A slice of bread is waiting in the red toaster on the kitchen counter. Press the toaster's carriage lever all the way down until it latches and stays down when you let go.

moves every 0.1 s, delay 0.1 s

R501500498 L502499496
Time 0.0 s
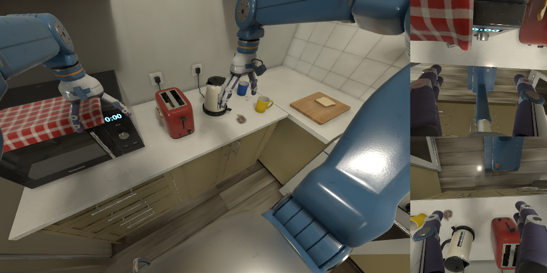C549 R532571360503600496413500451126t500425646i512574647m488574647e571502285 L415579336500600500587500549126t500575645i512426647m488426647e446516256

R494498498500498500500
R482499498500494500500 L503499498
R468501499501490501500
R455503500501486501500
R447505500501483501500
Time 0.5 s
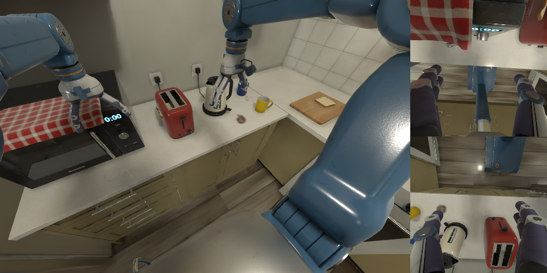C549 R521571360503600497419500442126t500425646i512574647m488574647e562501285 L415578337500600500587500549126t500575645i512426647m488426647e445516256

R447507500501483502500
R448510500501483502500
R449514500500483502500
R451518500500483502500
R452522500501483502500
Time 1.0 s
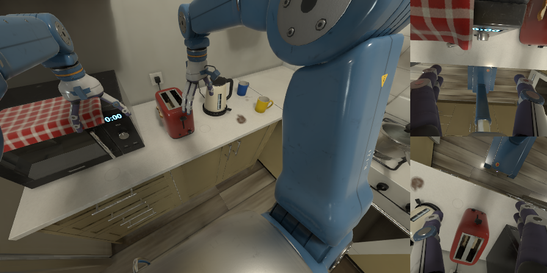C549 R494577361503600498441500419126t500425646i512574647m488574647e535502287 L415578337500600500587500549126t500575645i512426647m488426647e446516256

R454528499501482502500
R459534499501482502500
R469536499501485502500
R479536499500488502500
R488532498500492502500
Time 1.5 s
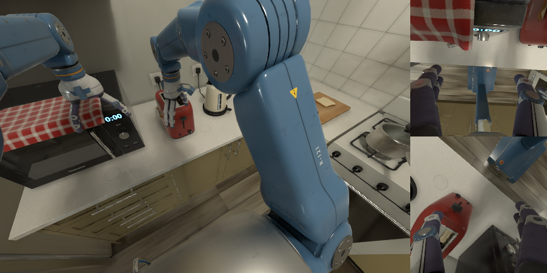C549 R471596362502600500469500405126t500425646i512574647m488574647e514513292 L415578337500600500587500549126t500575645i512426647m488426647e446516256

R496524498
R499514497
hold
hold
hold
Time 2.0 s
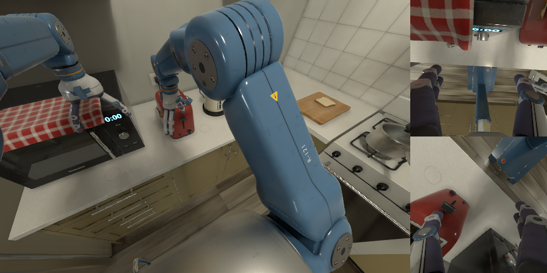C549 R470603362500600500472500404126t500425646i512574647m488574647e512515293 L415578337500600500587500549126t500575645i512426647m488426647e446516256

R501499498
hold
hold
R502498496
hold
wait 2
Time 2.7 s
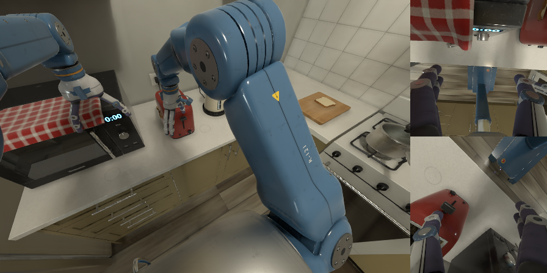C549 R470603362500600500472500404126t500425646i512574647m488574647e513514293 L415578337500600500587500549126t500575645i512426647m488426647e446516256

R500500498
R499506499
R498513500
R499519500
R500521499
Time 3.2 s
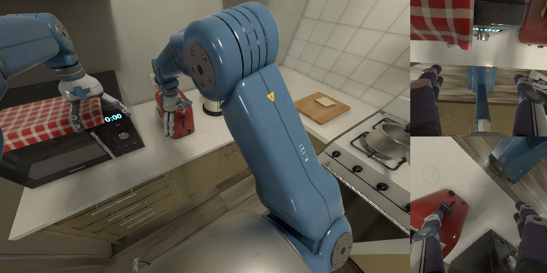C549 R469608363500600500472500404126t500425646i512574647m488574647e511516295 L415578337500600500587500549126t500575645i512426647m488426647e446516256

R501523497
R501523497
R501524497
R501525497
R501526498
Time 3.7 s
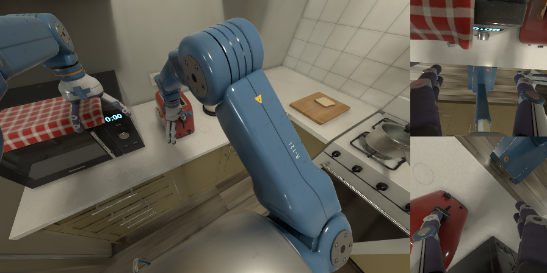C549 R469619363501600501472501404126t500424645i512574647m488574647e509520298 L415578337500600500587500549126t500575645i512426647m488426647e446516256

R501527498t500502501
R501526498
R501523498t500503501
R501520498
R501515498t500503502
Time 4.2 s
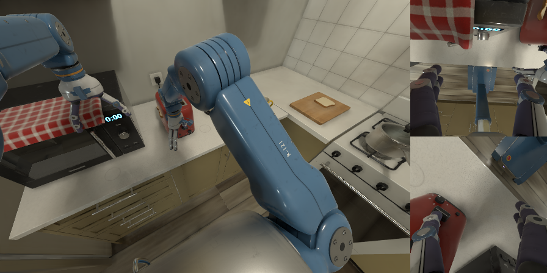C549 R469632363501600501472502404126t500424645i512574647m488574647e506525301 L415578337500600500587500549126t500575645i512426647m488426647e446516256

R501507498t500502501
Rt500502501
hold
Rt500504502
R501504499
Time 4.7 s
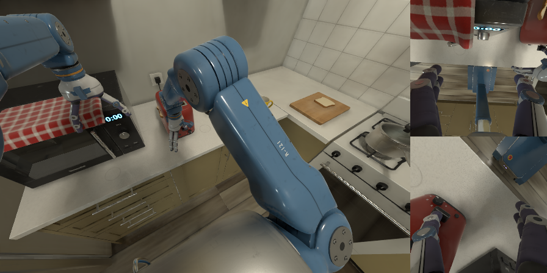C549 R469632364501600503472504404126t500424645i512574647m488574647e506525302 L415578337500600500587500549126t500575645i512426647m488426647e446516257

R501494498
R501481497
R502466494t500503501
R504454490t500499500
R507451484t500498499
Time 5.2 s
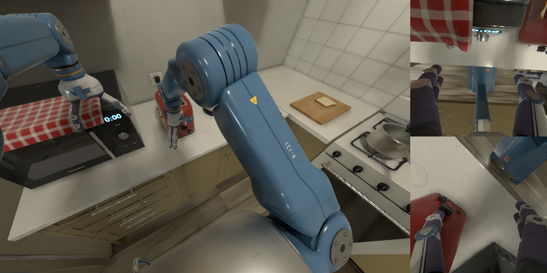C549 R470622361500600501472501404126t500427647i512574647m488574647e508521297 L415579337500600499587500549126t500575645i512426647m488426647e446516255

R509453480
R510456479
R512457478
R513459475
R514462473
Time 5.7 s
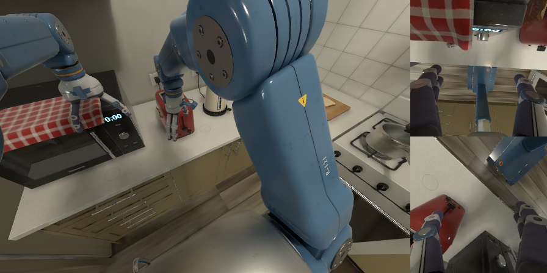C549 R476597351500600500472500404126t500425646i512574647m488574647e516506280 L415578337500600500587500549126t500575645i512426647m488426647e446516255

R513467474
R510476478
R506487487
L502501498
hold
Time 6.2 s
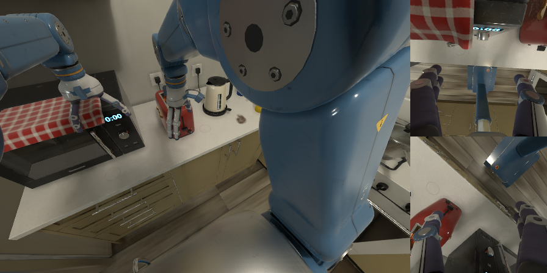C549 R480586343500600500472500404126t500425646i512574647m488574647e519501270 L415578337500600500587500549126t500575645i512426647m488426647e446516256

hold
hold
hold
hold
hold
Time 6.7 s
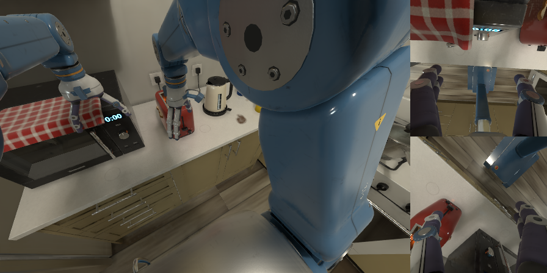C549 R480586343500600500472500404126t500425646i512574647m488574647e519501270 L415578337500600500587500549126t500575645i512426647m488426647e446516256

hold
hold
hold
hold
hold
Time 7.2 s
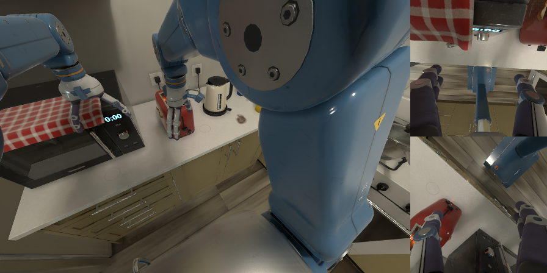C549 R480586343500600500472500404126t500425646i512574647m488574647e520501270 L415579337500600500587500549126t500575645i512426647m488426647e446516256

hold
hold
hold
hold
hold
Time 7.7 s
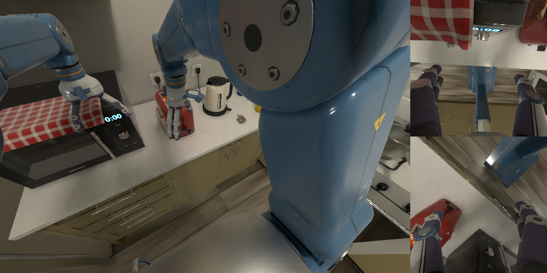C549 R480586343500600500472500404126t500425646i512574647m488574647e519501270 L415579337500600500587500549126t500575645i512426647m488426647e446516256

done
